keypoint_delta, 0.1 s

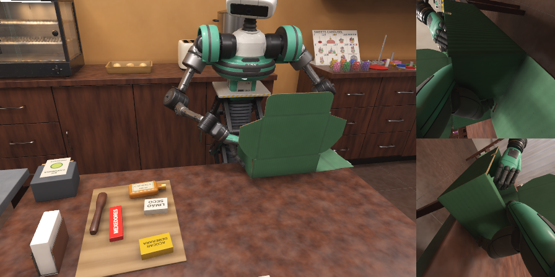R 155 552 920, 28 90 -34, 94 -20 26, 4, tips 17 40 123, 21 58 124, 4 59 125, -12 60 122, -27 64 109. L 398 555 961, 9 74 -67, 99 0 13, 2, tips 16 -39 124, 20 -57 126, 3 -55 125, -13 -52 122, -28 -51 109. Base. Camera 1331, 1 44 90, 100 -2 0

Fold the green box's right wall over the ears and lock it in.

R498501500509498498500499496t501528486i499485494m500491496r500496498l500500500 L498484518518500502481501498t499513500i500488499m500490500r500484500l500486500 B500500500
